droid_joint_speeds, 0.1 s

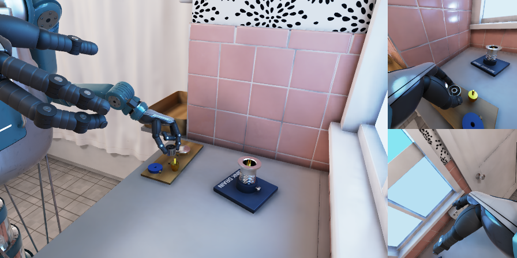R joints 40 -6 -31 134 -8 -109 112, 476 -20 395, 57 75 -33, 67 -66 -34, 96, tips 15 -12 123, 21 106 124, 4 106 125. L joints -32 15 22 129 10 -49 69, 333 397 58, 49 -30 -82, -52 -86 0, 14, tips 15 -26 124, 15 -67 125, 6 -44 68. Torso joints 371. Base. Camera 695 -228 469, -38 82 -43, 90 43 3

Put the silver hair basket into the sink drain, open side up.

[0.00, 0.00, 0.00, 0.01, 0.00, -0.01, 0.00, 0.00, 0.000, 0.000, 0.000, 0.000, 0.000, 0.000, 0.000, 0.000, 0.000, 0.76, 0.36, -0.22, -0.15, 0.10, -0.59, 0.03, 1.00, 0.000, 0.000, 0.000, 0.000, 0.000, 0.000, 0.000, 0.000, -0.014, -0.001, 0.000, 0.000, 0.00]
